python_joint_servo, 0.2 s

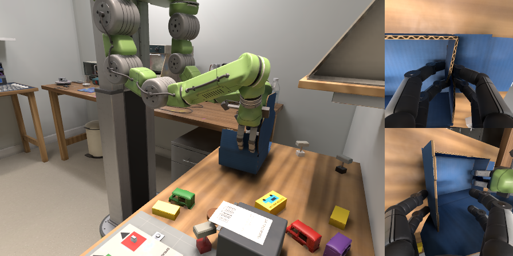R joints -2 5 52 58 148 150 36, 536 -71 919, -5 45 -89, -10 89 45, 75, tips 19 -46 147, 18 46 147, -18 46 146, -18 -47 147. L joints -11 -4 42 69 131 133 55, 498 119 801, 2 0 -100, -6 100 0, 0, tips 18 1 141, 18 -12 145, -18 -2 142, -18 12 145. Torso joints 695. Base. Camera 732 -762 1199, -49 80 -34, 85 53 3
right.servo_j([-0.030, 0.089, 0.900, 1.005, 2.580, 2.613, 0.623])
right.gripper.move(0.075)
right.move_thumb(0.019, -0.046, 0.147)
right.move_index(0.018, 0.046, 0.147)
right.move_middle(-0.018, 0.046, 0.146)
right.move_ring(-0.018, -0.047, 0.147)
left.servo_j([-0.184, -0.076, 0.727, 1.204, 2.284, 2.323, 0.955])
left.gripper.move(0.000)
left.move_thumb(0.018, 0.001, 0.141)
left.move_index(0.018, -0.012, 0.145)
left.move_middle(-0.018, -0.002, 0.142)
left.move_ring(-0.018, 0.012, 0.145)
torso.move(0.695)
base.move(0.000, 0.000, 0.000)

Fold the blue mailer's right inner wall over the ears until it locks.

right.servo_j([-0.046, 0.096, 0.892, 1.010, 2.588, 2.610, 0.644])
right.move_thumb(0.019, -0.045, 0.147)
right.move_ring(-0.018, -0.044, 0.147)
left.servo_j([-0.185, -0.071, 0.704, 1.202, 2.300, 2.294, 0.974])
left.move_thumb(0.018, -0.009, 0.135)
left.move_index(0.018, 0.001, 0.140)
left.move_middle(-0.018, 0.010, 0.137)
left.move_ring(-0.018, -0.003, 0.140)
